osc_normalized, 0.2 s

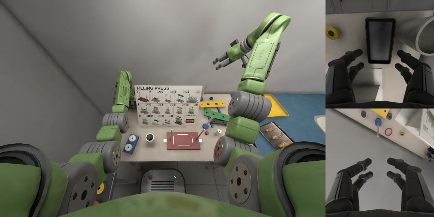R 680 -341 1202, 43 25 -87, -50 87 0, 35, tips 18 -26 146, 18 25 147, -18 25 147, -18 -25 147. L 640 232 886, 0 0 -100, 100 -7 0, 79, tips 18 48 147, 18 -48 147, -18 -48 147, -18 48 147. Base. Camera 107 -1 1585, 56 0 -83, -1 -100 0

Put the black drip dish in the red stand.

[0.000, 0.000, 0.000, 0.000, 0.000, 0.000, 0.43, 0.000, 0.000, 0.000, 0.000, 0.000, 0.000, 0.000, 0.000, 0.000, 0.000, 0.000, 0.000, 0.004, 0.007, 0.001, 0.000, 0.000, 0.000, -0.27, 0.000, 0.000, 0.000, 0.000, 0.000, 0.000, 0.000, 0.000, 0.000, 0.000, 0.000, 0.000, 0.000, 0.000, 0.000]
